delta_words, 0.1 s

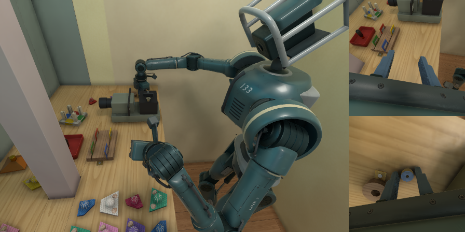R -162 606 989, 0 100 1, 63 1 -78, 33. L -71 432 417, -37 54 76, 93 28 25, 50. Base. Camera 1547, 4 60 80, 100 -7 0

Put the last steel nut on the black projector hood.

R near 1 close 20 L right 0 B500500500
